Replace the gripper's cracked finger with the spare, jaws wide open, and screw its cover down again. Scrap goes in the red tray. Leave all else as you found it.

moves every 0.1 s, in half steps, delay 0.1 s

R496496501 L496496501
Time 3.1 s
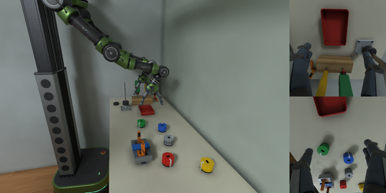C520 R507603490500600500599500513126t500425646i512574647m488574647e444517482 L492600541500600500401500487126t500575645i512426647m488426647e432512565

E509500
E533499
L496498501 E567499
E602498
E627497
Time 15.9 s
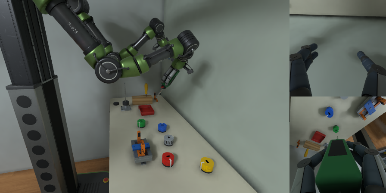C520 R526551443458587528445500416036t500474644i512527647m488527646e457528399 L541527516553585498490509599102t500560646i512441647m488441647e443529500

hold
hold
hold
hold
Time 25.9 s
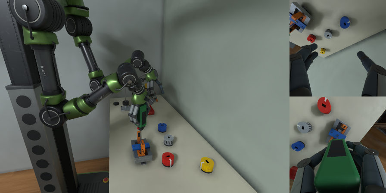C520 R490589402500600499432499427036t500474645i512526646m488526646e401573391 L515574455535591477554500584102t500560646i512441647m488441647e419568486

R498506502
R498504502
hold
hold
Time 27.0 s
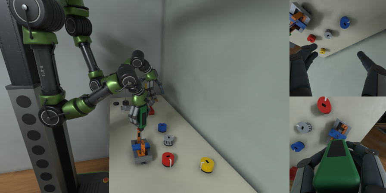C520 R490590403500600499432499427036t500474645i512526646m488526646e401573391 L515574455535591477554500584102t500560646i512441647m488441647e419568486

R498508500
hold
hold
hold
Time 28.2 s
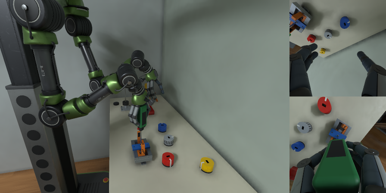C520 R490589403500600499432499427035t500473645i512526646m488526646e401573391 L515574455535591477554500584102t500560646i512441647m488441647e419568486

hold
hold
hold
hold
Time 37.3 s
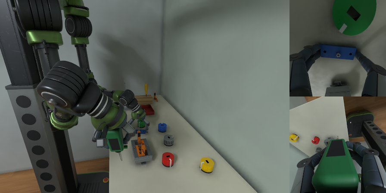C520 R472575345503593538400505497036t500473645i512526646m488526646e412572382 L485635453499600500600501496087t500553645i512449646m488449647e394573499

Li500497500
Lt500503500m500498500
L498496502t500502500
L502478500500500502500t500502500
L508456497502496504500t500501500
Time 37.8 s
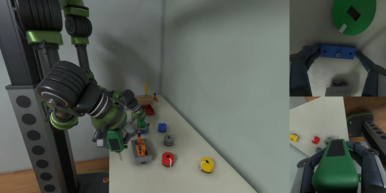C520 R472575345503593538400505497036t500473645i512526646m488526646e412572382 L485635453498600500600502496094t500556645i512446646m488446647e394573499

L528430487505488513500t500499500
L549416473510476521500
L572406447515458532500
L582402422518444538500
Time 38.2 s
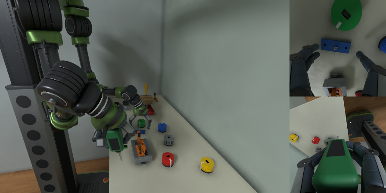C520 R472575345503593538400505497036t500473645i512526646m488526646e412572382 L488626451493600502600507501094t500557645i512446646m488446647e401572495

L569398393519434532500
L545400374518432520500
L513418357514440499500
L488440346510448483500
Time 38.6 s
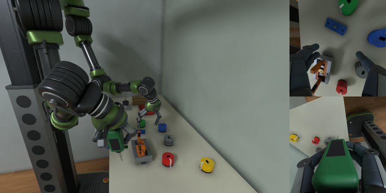C520 R473575345503593538400505497036t500473645i512526646m488526646e412572382 L500611436473596506591523535093t500556645i512446646m488446647e428563476

L470464340505462470500
L463480337500472466500
L460492343494484465500
L465500356491492467500
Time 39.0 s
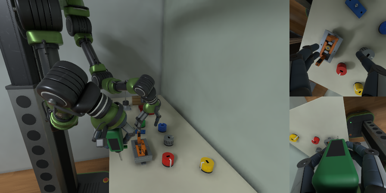C520 R472575345503593538400505497036t500473645i512526646m488526646e412572382 L497603411484599505581511558093t500556645i512446646m488446647e432554460

L473514393493496475500
L483522432
L491522469497500494500
L495512489
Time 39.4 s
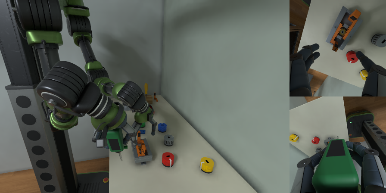C520 R472575344503593538400505497036t500473645i512526646m488526646e412572382 L493605390499600501580500561093t500556645i512446646m488446647e429549449

hold
hold
hold
L498512502t500495500i500505500m500504500
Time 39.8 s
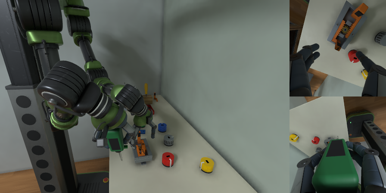C520 R472575345503593538400505497036t500473645i512526646m488526646e412572382 L493607389500600500580500560093t500556645i512446646m488446647e429549449

L498528502t500487500i500513500m500512500
L498548502t500487500m500512500
L498558502t500487500i500512500m500512500
L498554502t500488500i500512500m500512500
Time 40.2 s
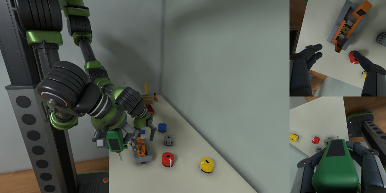C520 R472575345503593538400505497036t500473645i512526646m488526646e412572382 L493610389500600500580500560074t500546645i512456646m488455647e429548448

L498544502t500488500i500512500m500512500
L498526502t500488500i500512500m500512500
Lt500489500i500512500m500512500
Lt500498500i500502500m500502500
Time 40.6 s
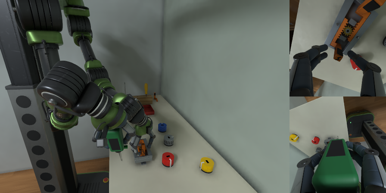C520 R472575345503593538400505497036t500473645i512526646m488526646e412572382 L493619389500600500580500560046t500532645i512469646m488468647e430547447

Lt500493499i500505499m500505499
Lt500499500i500501500m500501500
Lt500494499i500505499m500505499
Lt500499500i500502500m500503500
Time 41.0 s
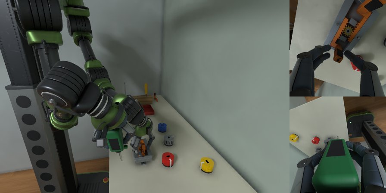C520 R472575345503593538400505497036t500473645i512526646m488526646e412572382 L493619389500600500580500560033t500525645i512475646m488474646e430547447

Lt500496500i500504500m500504500
Lt500497501i500503501m500504501
Lt500497501i500504501m500504501
Lt500496500i500504500m500505500
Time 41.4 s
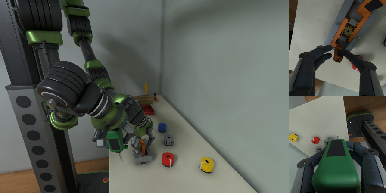C520 R472575345503593538400505497036t500473645i512526646m488526646e412572382 L493619389500600500580500560026t500521645i512479646m488478646e430547447

Lt500495500i500505500m500506500
Lt500495500i500505500m500506500
Lt500495500i500505500m500505500
Lt500495500i500505500m500506500
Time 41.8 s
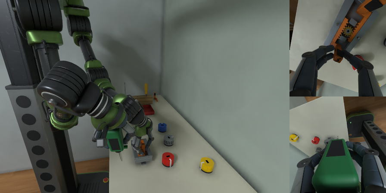C520 R472575345503593538400505497036t500473645i512526646m488526646e412572382 L493619389500600500580500560015t500517645i512484647m488484647e430547447

Lt500500499i500505500m500506500
Lt500501500i500501500m500506500
Lm500506500
Lt500497499i500503499m500502499
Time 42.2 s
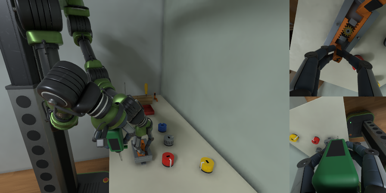C520 R472575345503593538400505497036t500473645i512526646m488526646e412572382 L493619389500600500580500560010t500516646i512487647m488491647e430547447

Lt500490496i500508497m500505497
Lt500485494i500513495m500508495
L498488502t500485493i500514494m500509495
L500470502498498500500t500487494i500515494
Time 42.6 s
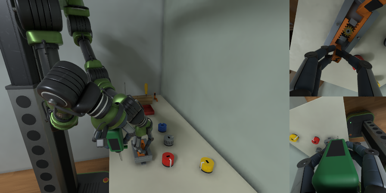C520 R472575345503593538400505497036t500473645i512526646m488526646e412572382 L493619389500600500580500560004t500513644i512487647m488497644e430547447

L504446502494492497500i500517493m500504498
L511428507486480497500m500503499
L521424514475460493500
L530434525461436492500
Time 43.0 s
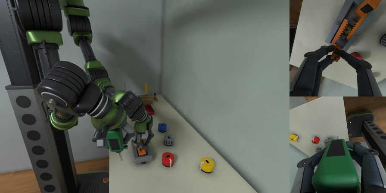C520 R472575345503593538400505497036t500473645i512526646m488526646e412572382 L494613389501600497577501563000t500511644i512486647m488501642e429549449

L536448536449416491500t500490496m500502499
L542462545443402490500
L541472554441396490500
L538480564443392490500
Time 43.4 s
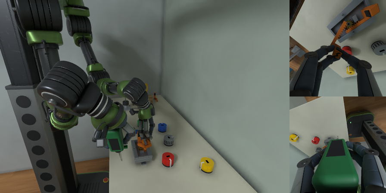C520 R472575345503592538400505497036t500473645i512526646m488526646e412572382 L499604392509597478552514584000t500511643i512486647m488501642e429554457

L534486578447390490500
L533492590450388493500
L529496604454386495500
L526502615456384497500
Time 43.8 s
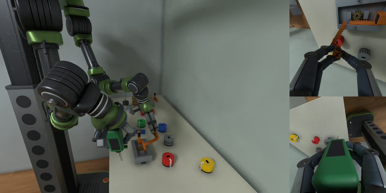C520 R472575345503593538400505497036t500473645i512526646m488526646e412572382 L507601403537584461492545589000t500511644i512486647m488501642e426561468

L521506627458384500500
L514510638462382502500
L507512646463382504500
L498516653465382504500
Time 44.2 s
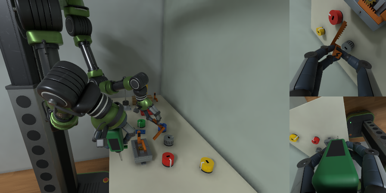C520 R472575345503593538400505497036t500473645i512526646m488526646e412572382 L511601420558576471449562560000t500511644i512486647m488501642e420566479

L490520656467382507500
L483522659469380509500
L475522658471380511500
L468522655471380511500
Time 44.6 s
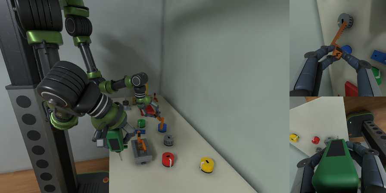C520 R472575345503593538400505497036t500473645i512526646m488526646e412572382 L512604445566575499425566503000t500511644i512486647m488501642e414570488

L460524651470380513500i500518492
L457522646469380513500
L453520640467380513500
L452518636467382513500
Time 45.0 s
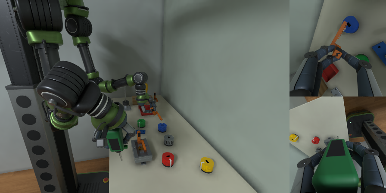C520 R472575345503593538400505497036t500473645i512526646m488526646e412572382 L506608474548583529444554438000t500511644i512486647m488501642e408571495

L450516630467382513500
L453512624465384510500t500491497i500519492
L457508622463384508500
L461504621461384506500
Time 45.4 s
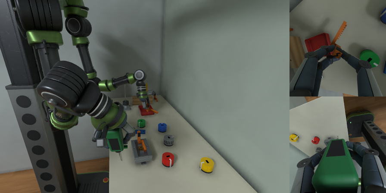C520 R472575345503593538400505497036t500473645i512526646m488526646e412572382 L498611493523591535487539409000t500511644i512486647m488501642e403572499

L467502621459386504500
L473502620462390500500
L481510605468410497500
L488524577480438496500
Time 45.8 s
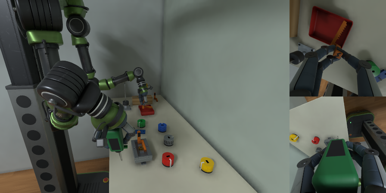C520 R472575345503593538400505497036t500473645i512526646m488526646e412572382 L492612515499598518553516417001t500512644i512487647m488501642e400573502

L493530546490466497500
hold
L497510508
hold
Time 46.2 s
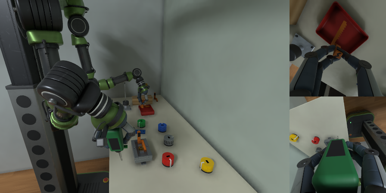C520 R472575345503593538400505497036t500473645i512526646m488526646e412572382 L490616525497600508574508434001t500512644i512487647m488501642e399573503

hold
hold
L494502497503500492500
L491504493506500484500
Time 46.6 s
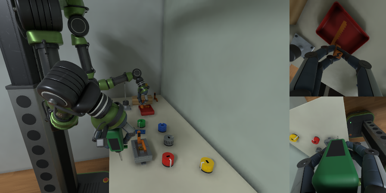C520 R472575345503593538400505497036t500473645i512526646m488526646e412572382 L490617525497600508575508434001t500512644i512487647m488501642e399573503

L487512489511500475500
L485518488511500471500
L491532493510500477500
L496542502506500484500
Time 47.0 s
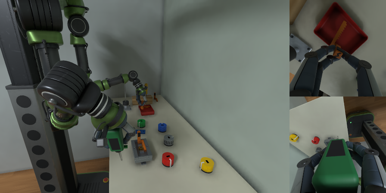C520 R472575345503593538400505497036t500473645i512526646m488526646e412572382 L489619523510599513575502434001t500512644i512487647m488501642e391573500

L501544506
L503536506
L502522504
Li500519491m500502499
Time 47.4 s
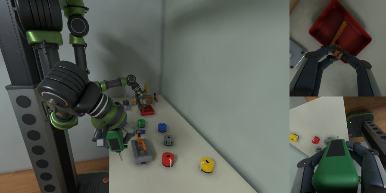C520 R473575345503593538400505497036t500473645i512526646m488526646e412572382 L490626524514598515575499434001t500512644i512487647m488501642e387573498

hold
hold
hold
hold
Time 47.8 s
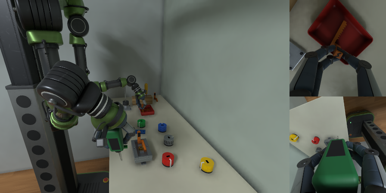C520 R472575345503593538400505497036t500473645i512526646m488526646e412572382 L489626524514598515575499434000t500512644i512487647m488502642e387573498

Lt500495498i500510496m500501500
Lt500499500i500501500m500499500
Lt500502500i500499500m500498500
Lt500503500i500498500m500497500
Lt500504500i500497499m500496500
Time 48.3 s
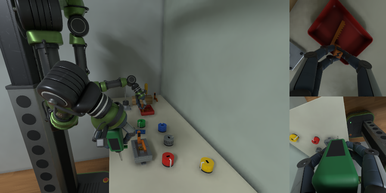C520 R472575345503593538400505497036t500473645i512526646m488526646e412572382 L489626524514598515575499434004t500513645i512485648m488500642e387573498

Lt500509500i500493499m500486502
Lt500512500i500490499m500480503
Lt500508501i500492500m500481504
Lt500504501m500487502
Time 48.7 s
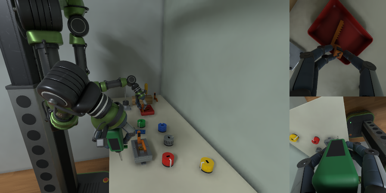C520 R472575345503593538400505497036t500473645i512526646m488526646e412572382 L489626524514598515575499434025t500523645i512477647m488486645e387573498

Rt500529488i500476491 Li500499500m500493501
L498488502t500501500
L498468502
L504446504500500502500m500499500
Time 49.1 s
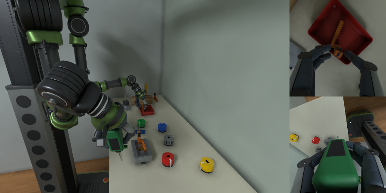C520 R472575345503593538400505497036t500473645i512526646m488526646e412572382 L489626524514598515575499434033t500526645i512475647m488476646e387573498

L511426509500498504500
L531422527497494508500
L559430552494486516500
L584446581492474523500
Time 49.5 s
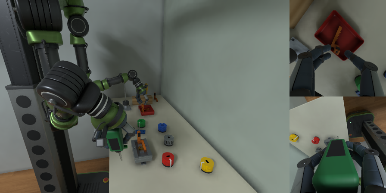C520 R472575345503593538400505497036t500473645i512526646m488526646e412572382 L492615526512598515576501435034t500526645i512475647m488475646e390573500

L602462603491464529500
L606472618489454531500
L603476627489446529500
L592478636489438525500
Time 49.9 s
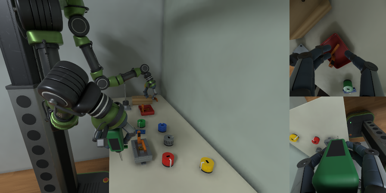C520 R473575345503593538400505497036t500473645i512526646m488526646e412572382 L508609542493599509587511452034t500526645i512475647m488475646e415570510

L578480643492430519500
L561488651495424512500
L542496657500420502500
L525506661503420490500
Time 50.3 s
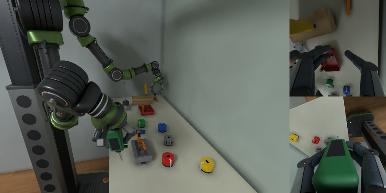C520 R472575345503593538400505497036t500473645i512526646m488526646e412572382 L521606565480598498597520488034t500526645i512475647m488475646e438558525

L509512664508424483500
L494518658513430475500
L483524647515440473500
L480532617515454475500
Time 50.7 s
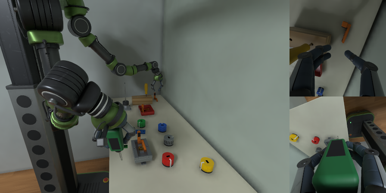C520 R472575345503593538400505497036t500473645i512526646m488526646e412572382 L523608591490599495595511530034t500526645i512475647m488475646e443550536

L484540577512472483500
L490538537507486489500
L495526514
hold
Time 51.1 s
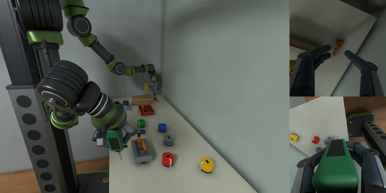C520 R472575345503593538400505497036t500473645i512526646m488526646e412572382 L521614604499600499589501545034t500526645i512475647m488475646e440549541

hold
hold
hold
L498516496
L499536494
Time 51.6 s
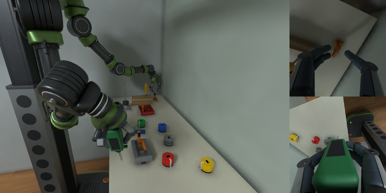C520 R472575345503593538400505497036t500473645i512526646m488526646e412572382 L521615604500600500589500545034t500526645i512475647m488475646e440549541

L497558492
L496568496
L496564498
L498552500502498500500
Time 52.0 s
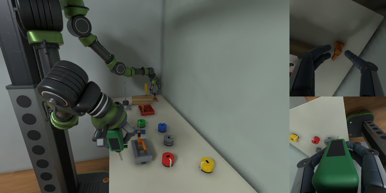C520 R472575345503593538400505497036t500473645i512526646m488526646e412572382 L521623603500600500589500545034t500526645i512475647m488475646e441549541

L498532500
hold
L496504498500500500500
hold
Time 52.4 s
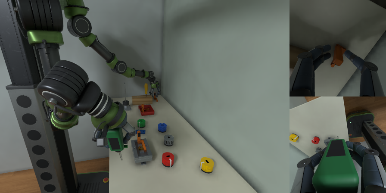C520 R472575345503593538400505497036t500473645i512526646m488526646e412572382 L521630603500600500589500546034t500526645i512475647m488475646e442547542

hold
L498498500
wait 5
L498498498
hold
hold
Lt500495500i500505500m500504500
hold
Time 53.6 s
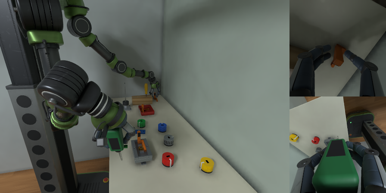C520 R472575345503593538400505497036t500473645i512526646m488526646e412572382 L521630603500600500589500546034t500526645i512475647m488475646e443546542

Lt500495500i500505500m500504500
Lt500495500i500505500m500504500
Lt500495500i500505500m500504500
Lt500495500i500505500m500504500
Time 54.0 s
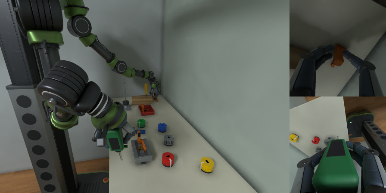C520 R472575345503593538400505497036t500473645i512526646m488526646e412572382 L521630603500600500589500546023t500520645i512481647m488480646e443546542

Lt500495500i500505500m500504500
Lt500495500i500505500m500504500
Lt500495500i500505500m500504500
Lt500501500i500501500m500504501
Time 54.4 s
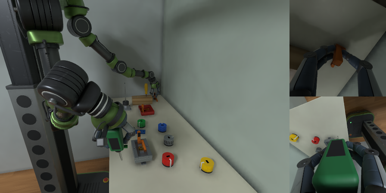C520 R472575345503593538400505497036t500473645i512526646m488526646e412572382 L521630603500600500589500546012t500515646i512486647m488484646e443546542

Li500500499m500504500
Lm500505500
Lm500505500
Lm500505500
